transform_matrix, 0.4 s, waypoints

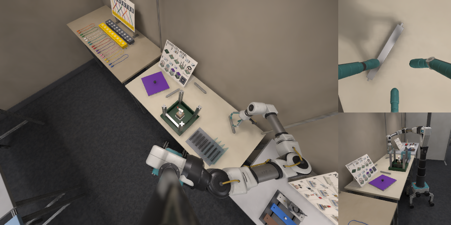R 543 -383 967, -1 0 -100, -49 87 1, 59, tips 0 -36 200, 31 18 199, -31 18 199. Base. Head 24 69. Camera 28 12 1994, 33 15 -93, 40 -92 -1
matrix: -0.870 -0.492 -0.012 0.543 -0.492 0.871 0.002 -0.383 0.009 0.007 -1.000 0.967; gripper: 0.059; thumb: 0.000 -0.036 0.200; index: 0.031 0.018 0.199; middle: -0.031 0.018 0.199
base: 0.000 0.000 0.000
head: 0.415 1.200

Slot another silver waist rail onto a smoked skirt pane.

matrix: -0.882 -0.471 -0.002 0.558 -0.471 0.882 -0.001 -0.403 0.002 0.000 -1.000 0.897; thumb: 0.000 -0.036 0.199; index: 0.030 0.018 0.199
